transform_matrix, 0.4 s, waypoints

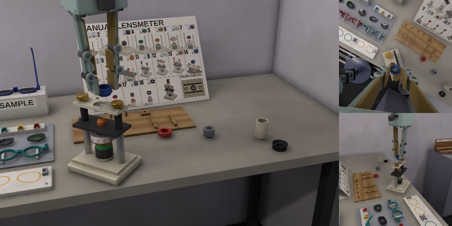R 659 305 230, 2 0 -100, 100 -9 2, 36. Base. Camera 194 -435 547, 61 67 -42, 74 -67 -1
matrix: 0.090 0.996 0.024 0.659 0.996 -0.090 0.002 0.305 0.004 0.024 -1.000 0.230; gripper: 0.036
base: 0.000 0.000 0.000

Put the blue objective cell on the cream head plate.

matrix: 0.042 0.999 0.001 0.647 0.999 -0.042 0.005 0.310 0.005 0.001 -1.000 0.216; gripper: 0.000
